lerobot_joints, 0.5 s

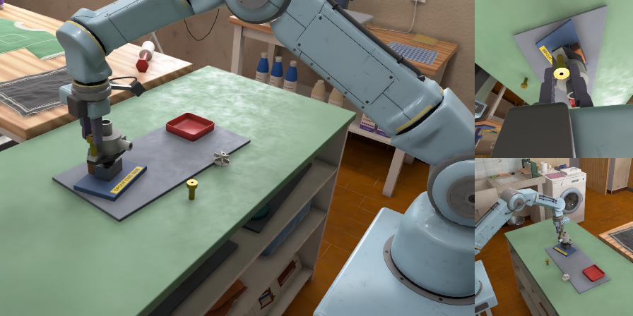R joints -9 54 6 67 -25 70 -88, 693 136 139, 0 0 -100, 99 -10 0, 22. Torso joints 479. Base. Camera 72 658 586, 43 -74 -52, -84 -54 9
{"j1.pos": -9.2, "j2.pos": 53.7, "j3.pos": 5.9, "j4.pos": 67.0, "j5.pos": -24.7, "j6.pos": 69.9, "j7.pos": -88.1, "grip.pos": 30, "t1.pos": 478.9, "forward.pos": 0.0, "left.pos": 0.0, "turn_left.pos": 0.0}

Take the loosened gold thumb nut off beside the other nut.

{"j1.pos": -1.8, "j2.pos": 55.2, "j3.pos": 19.3, "j4.pos": 65.9, "j5.pos": -38.2, "j6.pos": 72.8, "j7.pos": -144.2, "grip.pos": 22, "t1.pos": 478.9, "forward.pos": 0.0, "left.pos": -0.2, "turn_left.pos": 0.0}
